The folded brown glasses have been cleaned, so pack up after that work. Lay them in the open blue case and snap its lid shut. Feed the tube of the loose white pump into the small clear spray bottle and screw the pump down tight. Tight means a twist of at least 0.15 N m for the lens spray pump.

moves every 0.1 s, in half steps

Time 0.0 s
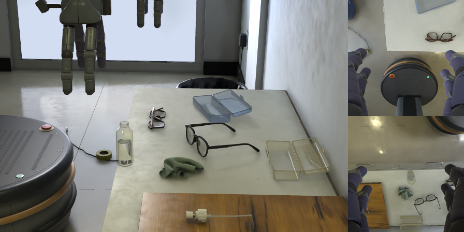C522 R452595539500600500502500600151t522413676i522587676m478587676r478413676e348503522 L482588651500600500498500400151t522588676i522412676m478412676r478588676e380527686

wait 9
Rt500501500i500499500m500499500r500501500 Lt500499500i500501500m500501500r500499500
R506498493499500498500t500509500i500491500m500491500r500509500 L500500496500504500500t500491500i500509500m500509500r500491500
R513494484500500494500t500512500i500488500m500488500r500512500 L502500488500510500500t500488500i500512500m500512500r500488500
R527488470499500487500t500511500i500489500m500489500r500511500 L504500477500516500500t500489500i500511500m500511500r500489500
R538486455499502481500t500508499i500490499m500490499r500510499 L506502465500524500500t500492500i500511500m500511500r500489500
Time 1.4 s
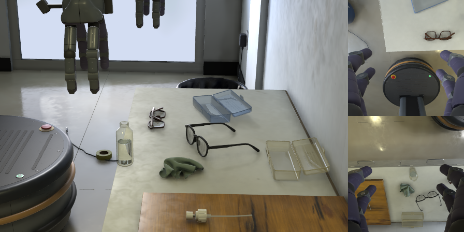C522 R455594535505600500502500600132t522424676i522576676m478576676r478424676e348502522 L482588649500600500491500400133t522576676i522424676m478424676r478576676e382527686

R548482442498502475500t500505500i500489500m500489500r500511500 L507502458500532500500t500495500i500511500m500511500r500489500
R555478433499500470500t500505500i500489500m500489500r500511500 L507502452500536500500t500495500i500511500m500511500r500489500
R556478430499500470500t500506500i500488500m500488500r500512500 L507502452500536500500t500494500i500511500m500511500r500489500
R559478431498502468500t500508500i500489500m500489500r500511500 L506502450498536501500t500493500i500511500m500511500r500489500e532494511
R558478429498502468500t500508500i500489500m500489500r500511500 L506502450497536499500t500492500i500511500m500511500r500489500e541492522
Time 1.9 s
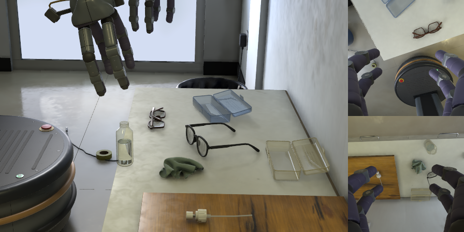C522 R469589519528596499502500600109t522433676i522561676m478561676r478439676e346500520 L484588637500600501462500407110t522568676i522438676m478438676r478562676e389525686

R556478430498502468500t500508500i500488500m500488500r500512500e499506507 L505502455500536500500t500492500i500512500m500512500r500489500e537490511
R557480432498502468500t500508500i500488500m500488500r500512500e503510507 L505502453498536501500t500491500i500512499m500512499r500488499
R556482430499500470500t500509500i500488500m500488500r500512500e509508505 L504502451498538501500t500491500i500512494m500512494r500488494
R558480429499500470500t500510500i500488500m500488500r500512500 L504502451498538501500t500491500i500512487m500512487r500488488
R559480431498502468500t500509500i500488500m500488500r500512500 L505502453497536499500t500491499i500512481m500512481r500488481e533486497
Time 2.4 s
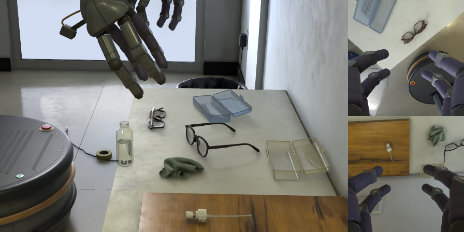C522 R486583499554584498503500600079t522446676i522544676m478544676r478456676e348501521 L485589623500600501432500427078t522554676i522457673m478457673r478543673e398522685

R557482432498502468500t500511500i500488500m500488500r500512500 L503502454499536498500t500489494i500504492m500504492r500496492e539486506
R553482433499502470500t500512500i500495500m500495500r500505500 L504502455500536500500t500488488i500503492m500503492r500497492e535484497
R549484439500502472500t500512500i500495500m500495500r500505500 L504502455498536501500t500488484e528484484
R541488451499502477500t500512500 L501502454498536501500t500490490i500503498m500503498r500497498
R528492467498500486500t500505499i500489498m500489498r500511498 L501502454498536501500t500490500i500511495m500511495r500489495
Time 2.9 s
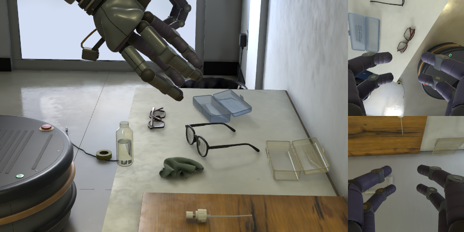C522 R503577480576565496505500600047t522465676i522531676m478531676r478469676e356501519 L486590609500600501409500458049t522535661i522466657m478466657r478534657e407517682

R516494481499500492500t500503500i500499500m500499500r500501500 L502500456498536501500t500501500i500500499m500500499r500500499
R507496491t500502500 L502502456500536500500t500500496i500500499m500500499r500500499e527478482
R501500497499500498500 L502502456499536498500t500503493i500494501m500494501r500505501e537474490
L502500462497532499500e530478488
L503500469498528501500r500502500e517482484
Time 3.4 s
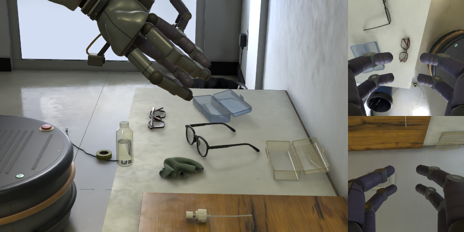C522 R505576477579562496505500600041t522469676i522530676m478530676r478470676e358500518 L487591597500600500400500492047t522534657i522467655m478467655r478532656e415511677

L500500478498520501500t500500499e514486488
L499500487500512500500e512490497
L500500496
hold
hold
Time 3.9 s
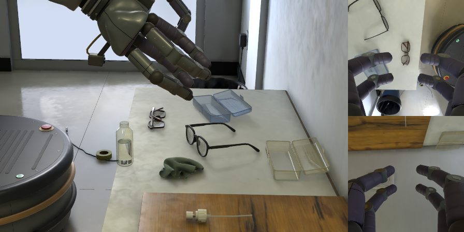C522 R505576477579562496505500600042t522469676i522530676m478530676r478470676e358500518 L487591594500600501400500502048t522534656i522466656m478466656r478534656e418509675

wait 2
R500498500
Re496508500 L500498500e501510504
Re493514499 Le502518506
Re492518497 Le501524508
Re491520495 Le503528507
